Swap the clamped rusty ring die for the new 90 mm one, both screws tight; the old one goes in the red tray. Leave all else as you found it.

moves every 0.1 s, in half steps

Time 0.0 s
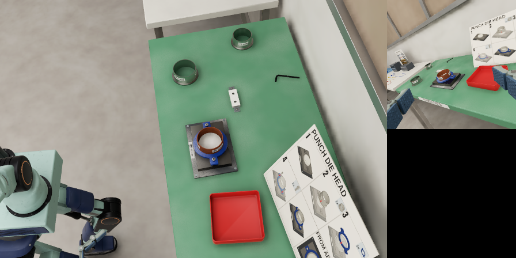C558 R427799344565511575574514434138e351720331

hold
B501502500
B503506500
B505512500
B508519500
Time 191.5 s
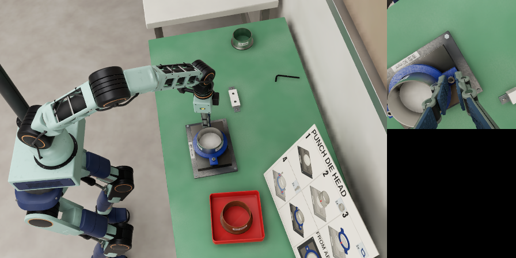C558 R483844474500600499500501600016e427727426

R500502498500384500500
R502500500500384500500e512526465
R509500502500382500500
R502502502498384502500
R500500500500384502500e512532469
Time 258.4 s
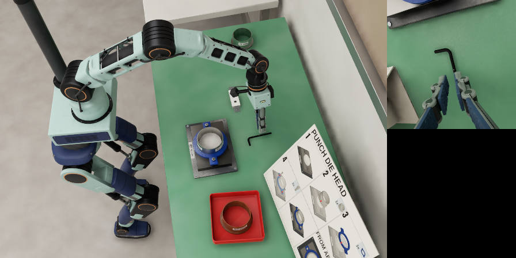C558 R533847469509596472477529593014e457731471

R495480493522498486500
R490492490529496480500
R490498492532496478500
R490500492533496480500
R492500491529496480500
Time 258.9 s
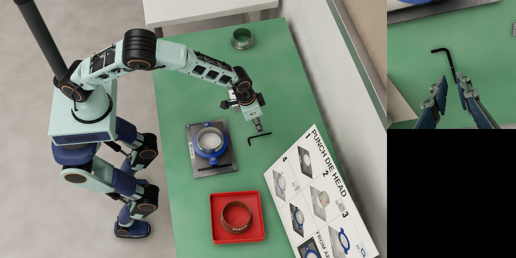C558 R531845466528596500477507597019e446722455

R495502493520496486500
R496506499513498492500
R498506500
hold
hold
hold
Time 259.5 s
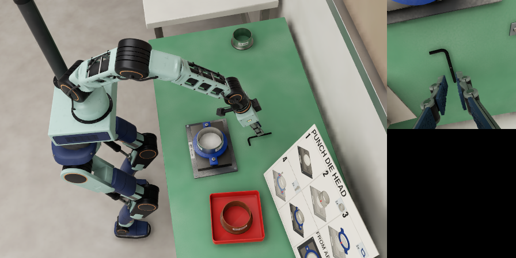C558 R530845466533594508476500597019e442722447

R500516500
R498532502500502500500
R499538504
R498536502500502500500
R500526500
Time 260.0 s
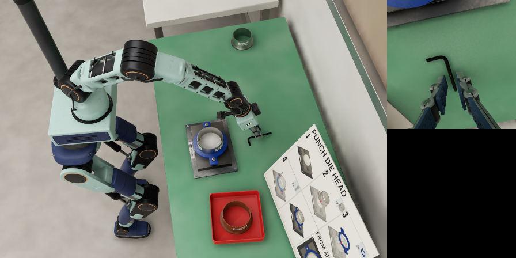C558 R530853466533594508477500597019e445725448

R500518500
R500514500
R500512500
R500510500500500500491
R500510500500500502491
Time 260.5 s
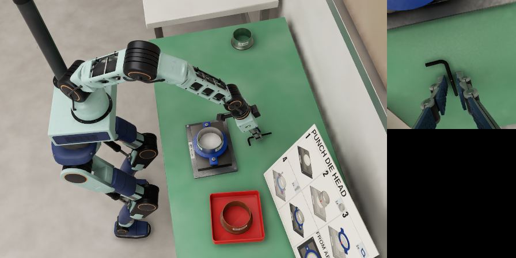C558 R530855466534594508477500597019e447727448

R500510498500500502491
R498510500500500502485
hold
hold
hold
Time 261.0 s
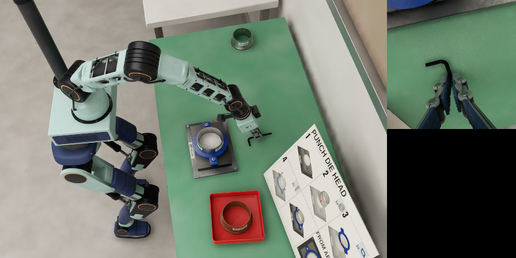C558 R530856466533594508477500597006e447727448

hold
hold
hold
R496492503
R496470503
R500440500
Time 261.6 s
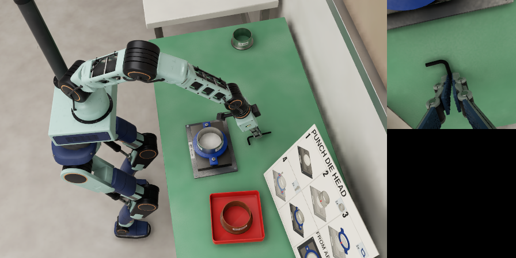C558 R530853466533594508477500597006e445725448

R500422502
R503416506500502500500
R509422515
R519448535500506500500
R531472557500510500500
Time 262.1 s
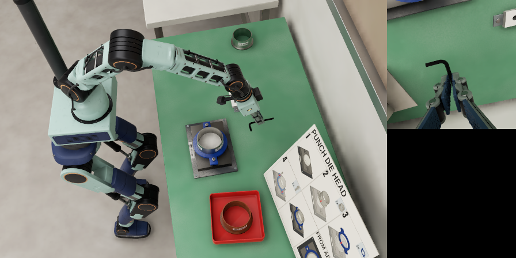C558 R531834469533594507479500598006e438717451

R542490582500514502500e535510555
R546498595500518500500e543518565
R550502601500518500500
R550500603500518500500
R551500598500518498500
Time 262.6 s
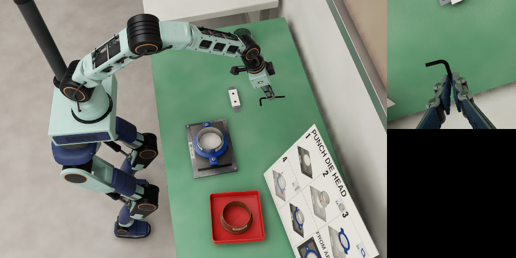C558 R544832495532595502496499600006e449722469

R549500599500518498500
R549500599500518498500
R549500599500518498500
R549500597500516498500
R546504593499516496500
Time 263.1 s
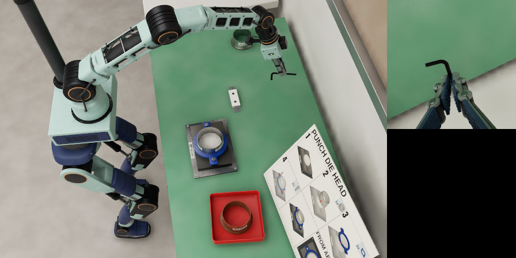C558 R558832523532595496513500599006e460737491

R536516575499512496500
R526530552499508496500
R517548527
R508560511502502498500
R502562502
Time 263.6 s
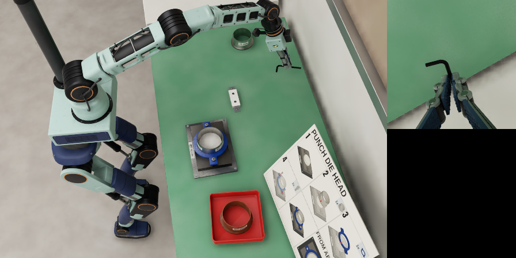C558 R564842535533594493520500598006e465753503

R500556500
R498542500
R500526500
R500518500
R500516500
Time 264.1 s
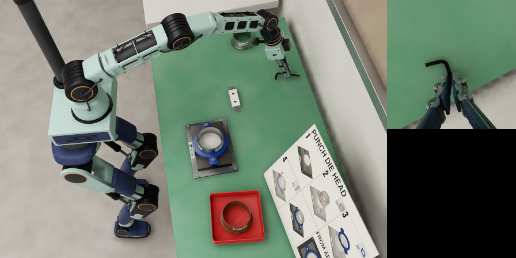C558 R564853535534594493520500598006e466758504

R500518500
R500516500
R500510500
hold
hold
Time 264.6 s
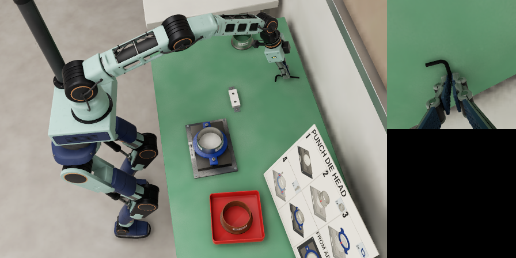C558 R564856535534594493520500598006e466759504

R500502500500500500510
hold
hold
R500504498
hold
hold
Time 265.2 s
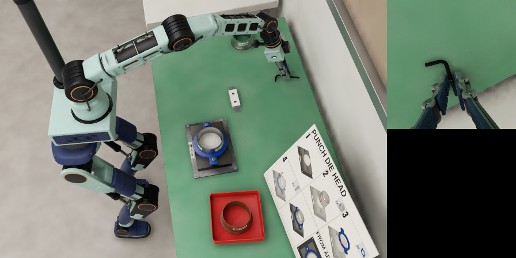C558 R564855536534594493520500598015e466759504

R500486498498500502504
R498468498500500502540
R491446498504500499540e490454479
R480434494506498499540e484432470
R468420490508498499540e472410460
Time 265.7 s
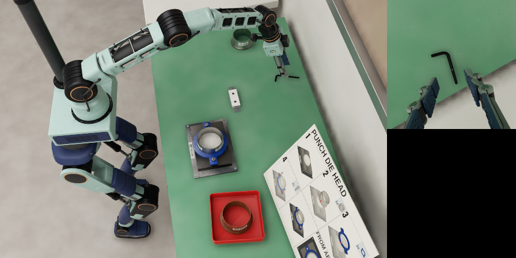C558 R561843534534594496519497598058e464750500

R455414488512498498539
R450406485514498497500
R450408485514498499500
R457420488512498500500
R463432489510498500500
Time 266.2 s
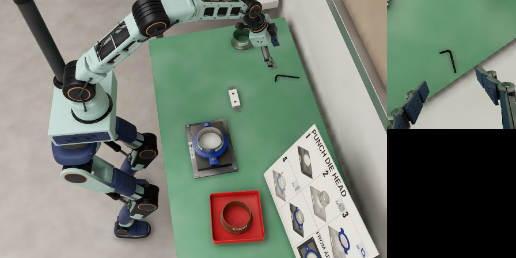C558 R548819531537593508517484597090e451724488

R474450493508498500500
R485468495
R494486499502500502500
hold
hold
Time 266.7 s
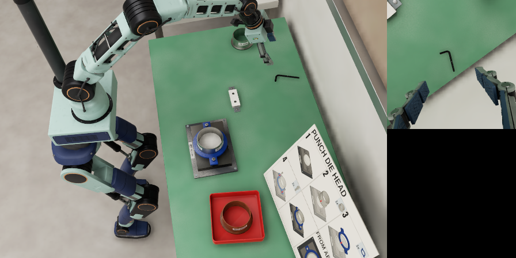C558 R545813530537592511517481597090e446718484

R500500500
hold
hold
hold
hold
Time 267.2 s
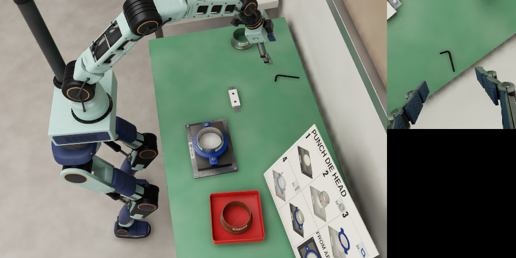C558 R545813530537592511517481597090e446718484

hold
hold
hold
hold
hold
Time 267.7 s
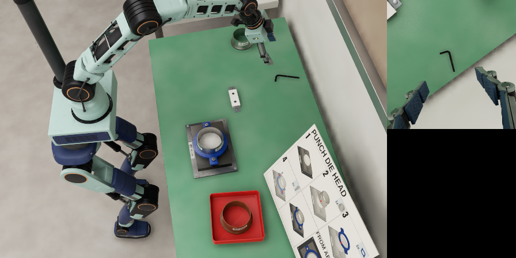C558 R545813530537592511517481597090e446718484

done
